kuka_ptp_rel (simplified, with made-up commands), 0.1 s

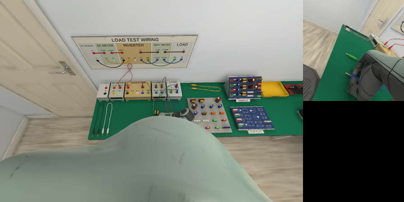R joints 20 -3 94 39 -107 -98, 378 15 -2, -12 7 -99, 8 100 6, 0, tips 22 43 127, 25 67 130, 8 54 75, -14 51 67. Torso joints 741. Base. Head 15 61. Camera 93 17 903, 46 12 -88, 26 -97 0

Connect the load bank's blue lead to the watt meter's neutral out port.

PTP_REL {A1 0.35, A2 0.42, A3 -0.70, A4 -0.01, A5 -0.54, A6 2.91}
GRIP(0.1)
